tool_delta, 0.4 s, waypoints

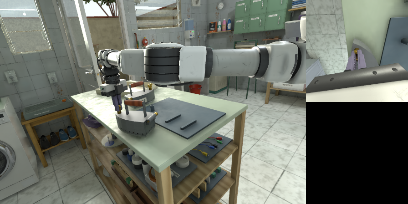R -190 265 675, 0 100 0, 64 0 77, 6. Base. Camera 365, -4 35 93, 99 11 0

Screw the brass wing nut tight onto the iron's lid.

R501500500501500500535
